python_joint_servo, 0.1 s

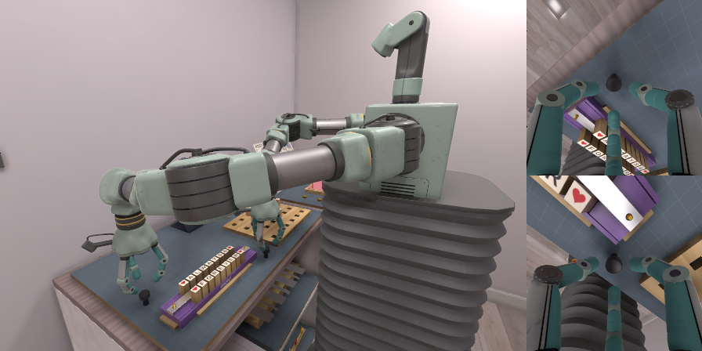R joints 92 -12 -111 92 -112 81 -19, 364 151 72, 0 0 -100, 16 -99 0, 44, tips 0 -30 147, 26 15 147, -26 15 146. L joints 84 56 -96 71 -118 94 -23, 545 459 87, 0 0 -100, 98 -18 0, 44, tips 0 30 147, 26 -15 146, -26 -15 147. Torso joints 383. Base. Camera 42 754 492, 46 -84 -28, -88 -47 -2
right.servo_j([1.606, -0.214, -1.930, 1.603, -1.956, 1.421, -0.326])
right.gripper.move(0.044)
right.move_thumb(0.000, -0.030, 0.147)
right.move_index(0.026, 0.015, 0.147)
right.move_middle(-0.026, 0.015, 0.146)
left.servo_j([1.474, 0.970, -1.682, 1.244, -2.056, 1.638, -0.395])
left.gripper.move(0.044)
left.move_thumb(0.000, 0.030, 0.147)
left.move_index(0.026, -0.015, 0.146)
left.move_middle(-0.026, -0.015, 0.147)
torso.move(0.383)
base.move(0.000, 0.000, 0.000)

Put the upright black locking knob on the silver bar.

right.move_index(0.026, 0.014, 0.146)
left.servo_j([1.434, 0.978, -1.622, 1.254, -2.095, 1.653, 0.101])
left.move_middle(-0.026, -0.015, 0.146)
